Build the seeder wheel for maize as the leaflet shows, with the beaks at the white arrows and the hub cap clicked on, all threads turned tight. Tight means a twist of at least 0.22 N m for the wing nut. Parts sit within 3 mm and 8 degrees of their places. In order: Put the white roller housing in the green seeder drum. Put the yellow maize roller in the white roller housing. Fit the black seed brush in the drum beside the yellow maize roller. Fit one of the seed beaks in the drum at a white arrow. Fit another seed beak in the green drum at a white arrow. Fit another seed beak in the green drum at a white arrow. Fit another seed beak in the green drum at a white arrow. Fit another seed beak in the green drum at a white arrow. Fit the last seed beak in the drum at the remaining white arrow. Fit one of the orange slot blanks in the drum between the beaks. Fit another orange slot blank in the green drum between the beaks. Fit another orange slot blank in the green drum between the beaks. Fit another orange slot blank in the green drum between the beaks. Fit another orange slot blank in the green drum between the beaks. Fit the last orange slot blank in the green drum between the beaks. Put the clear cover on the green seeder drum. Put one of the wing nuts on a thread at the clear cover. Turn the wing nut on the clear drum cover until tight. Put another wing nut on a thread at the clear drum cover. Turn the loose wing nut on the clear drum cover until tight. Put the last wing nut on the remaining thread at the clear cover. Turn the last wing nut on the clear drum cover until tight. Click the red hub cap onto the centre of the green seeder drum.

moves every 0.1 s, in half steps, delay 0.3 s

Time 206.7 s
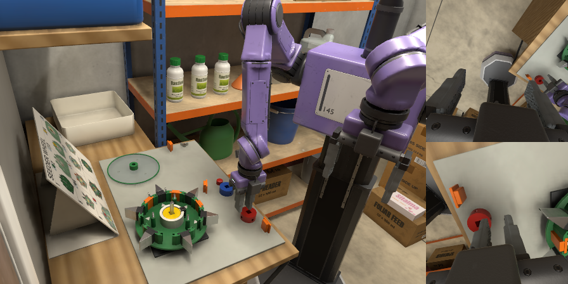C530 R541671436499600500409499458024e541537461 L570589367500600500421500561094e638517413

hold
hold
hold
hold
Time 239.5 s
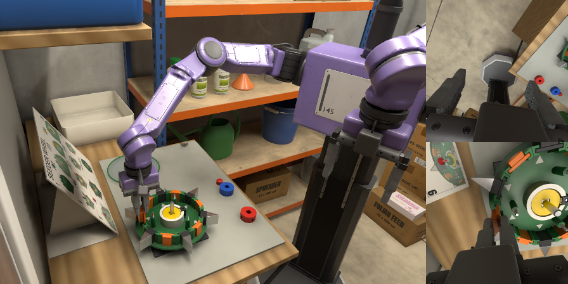C530 R461661421500600500589500547013e501570485 L570589367500600500421500561094e638517413

R500512500
R500514500
R500512500
R500514500
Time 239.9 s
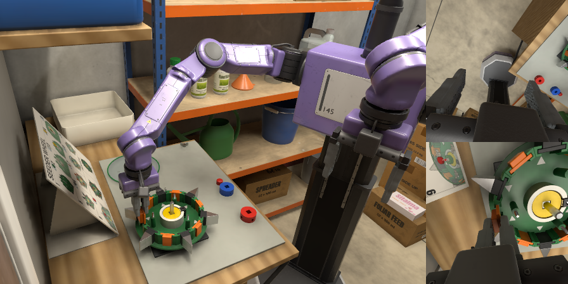C530 R461663421500600500588500548013e501571484 L570589367500600500421500561094e638517413

R500518500
R500524500
R500528500
R500528500
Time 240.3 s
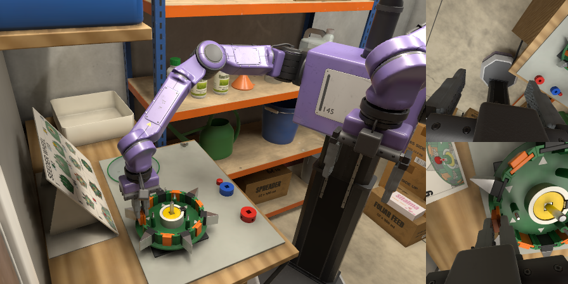C530 R461665421500600500588500548013e501572484 L570589367500600500421500561094e638517413

R500524500
R500518500
hold
hold
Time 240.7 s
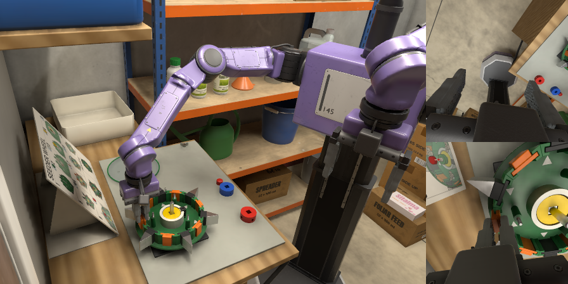C530 R461670421500600500588500548013e501575483 L570589367500600500421500561094e638517413

hold
hold
R500500500500500500510
R500500500500500500508
hold
